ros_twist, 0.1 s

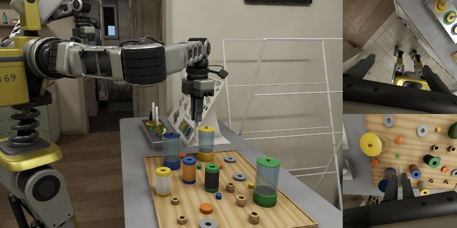R 348 -436 190, 0 0 -100, -30 -95 1, 11. L 320 180 361, 0 0 -100, 0 -100 0, 110. Base. Camera -294 -958 414, 69 68 -25, 70 -71 0

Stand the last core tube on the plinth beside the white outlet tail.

right_twist: {linear: {x: 0.094, y: 0.229, z: 0.001}, angular: {x: -0.01, y: 0.00, z: 0.42}}
right_gripper: {position: 0.007}
left_twist: {linear: {x: 0.000, y: 0.000, z: 0.000}, angular: {x: 0.00, y: 0.00, z: 0.00}}
left_gripper: {position: 0.110}
cmd_vel: {linear: {x: 0.000, y: 0.000}, angular: {z: 0.00}}
